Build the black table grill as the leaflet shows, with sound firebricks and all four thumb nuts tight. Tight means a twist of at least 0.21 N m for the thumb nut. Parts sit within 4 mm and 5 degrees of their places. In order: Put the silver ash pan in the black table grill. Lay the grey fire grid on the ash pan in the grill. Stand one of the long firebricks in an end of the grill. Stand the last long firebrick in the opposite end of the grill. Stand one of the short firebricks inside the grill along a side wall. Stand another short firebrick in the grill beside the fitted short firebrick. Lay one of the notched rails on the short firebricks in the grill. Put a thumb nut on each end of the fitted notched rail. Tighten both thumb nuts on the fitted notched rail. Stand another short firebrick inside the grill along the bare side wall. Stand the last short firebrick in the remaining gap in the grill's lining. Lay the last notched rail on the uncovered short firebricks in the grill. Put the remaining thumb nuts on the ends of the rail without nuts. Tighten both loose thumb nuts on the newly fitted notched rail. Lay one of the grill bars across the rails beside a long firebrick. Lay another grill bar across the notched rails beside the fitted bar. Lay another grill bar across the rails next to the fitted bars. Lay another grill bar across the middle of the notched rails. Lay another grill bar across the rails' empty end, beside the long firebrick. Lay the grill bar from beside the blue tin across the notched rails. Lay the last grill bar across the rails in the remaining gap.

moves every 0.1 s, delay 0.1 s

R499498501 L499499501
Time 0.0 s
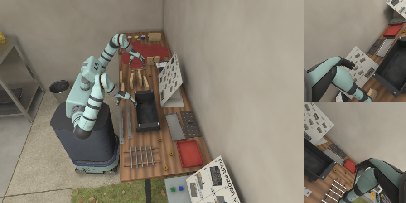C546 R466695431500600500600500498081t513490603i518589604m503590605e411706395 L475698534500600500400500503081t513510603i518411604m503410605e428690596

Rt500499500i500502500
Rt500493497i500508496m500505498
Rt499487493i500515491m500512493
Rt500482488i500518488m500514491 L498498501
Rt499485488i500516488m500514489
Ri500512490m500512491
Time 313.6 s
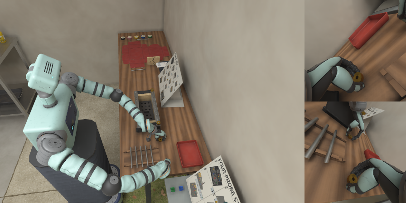C546 R524789383500600500546500589024t513521605i520557606m505557605e457715329 L517789435500600500402500478024t512479604i520443605m505443605e442723480

Rt501510498i499496499m500496499 Lt501491498i499506499
Rt501509498i499494499m500495499
Ri500493499
Lt501495499i499505499m500501500
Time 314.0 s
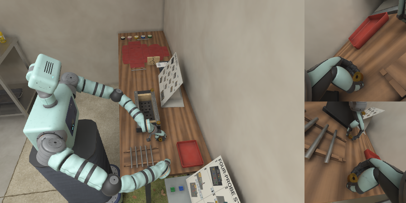C546 R524789383500600500546500589021t513523604i519557605m505557605e457715329 L517789435500600500402500478021t513477604i520443605m505444604e442723480

Rt500509498
R498496502500499500500 L499495501
R493488509500496500500 L500482501500499500500e505490504
R486480518500493500500 L502467502500498500500e507483507
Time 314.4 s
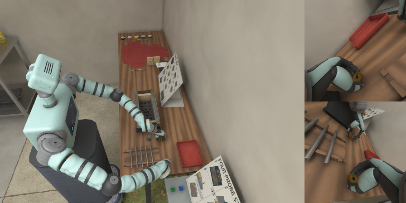C546 R523788383500600500545500589021t512523604i520557605m505556605e457715329 L517788435500600500402500478021t513478604i520443605m505444605e442723480

R479474528500489500500 L507456505500496500500e507480506
R474471537500485500500 L513451510500495500500t501493498m500503499e508477503
R472471540500482500500t502510498 L516453519500493500500t501494499m500502499e508477504
R471470541500480500500 L518457528500492500500e506478507
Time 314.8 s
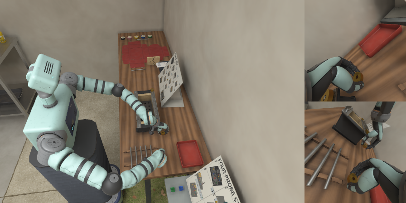C546 R514778396500600500527500596021t512523604i520556605m505556605e459709328 L522769438500600500404500472021t513478604i520443605m505444605e445715483

R471470541500480501500 L514465538500492500500e503482514
R472470541500480501500 L509472545500492500500i500504499
R472470541501480500500e509488523 L502478550500492500500
R471470541501480500500 L495483553500492500500
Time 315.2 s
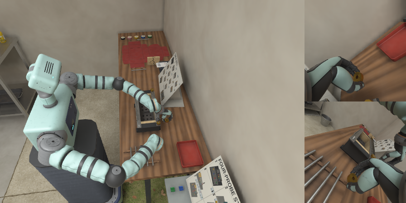C546 R502765414500600500497500600021t513523605i520557606m505556605e462703334 L528755455500600500408500460021t513478604i520444605m505444604e446706490

R471472541500480501500 L488487553500492500500
R470474542500481501500 L484491552500492500500
R470478542500482500500 L481492550500492500500t501493499i499505499
R470484541500483500500 L477493549500492500500t501491498i499506498m500503499e480495536
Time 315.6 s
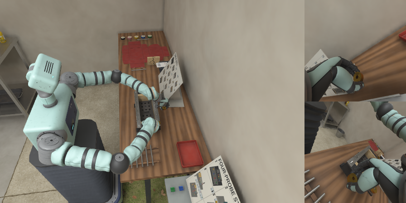C546 R490754432500600500468500595021t513523605i520557606m505556605e465699346 L522751479500600500414500449021t513478604i520444605m505444604e440704507

R475496533500485500500 L474495547500492501500e477494535
R482506523500488500500 L471496545500492501500t501490497i499507498m500504499e476495532
R490506512t503510497 L468496543501491501500e473494531
R496501502501499500500 L466497541501491501500e470493530
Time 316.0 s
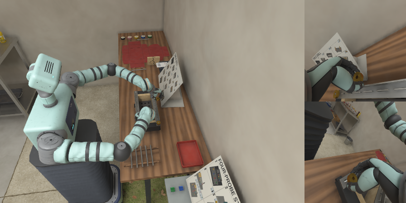C546 R480754446500600499449500586021t513523605i520557606m505556605e466699360 L511749500501600500421500439020t512477604i520444605m505445604e429702523

L464498539500492501500e468492528
L461499537500492501500
R500499499500500500500 L458500535500492501500
L456501532500492501500
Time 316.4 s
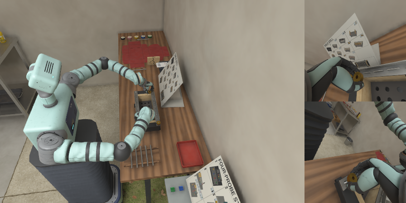C546 R480754446500600500449500586020t514524604i521557606m505556605e466700361 L495749517500600500429500429020t512477604i520444605m505445604e414698537

R499498499 L453503527500492501500
L453506521500493501500
L460510513500494501500
Rt500509498i498493498 L470512505500496501500
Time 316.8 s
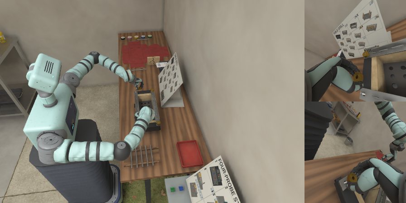C546 R480754446500600500449500586020t514524604i521557606m505556605e466700361 L475751529500600500437500422020t512477604i520444605m505445604e397692545

L484508501
Lt502492498i499506499
L499499499t502493499m500503500
Li499505499m500502500
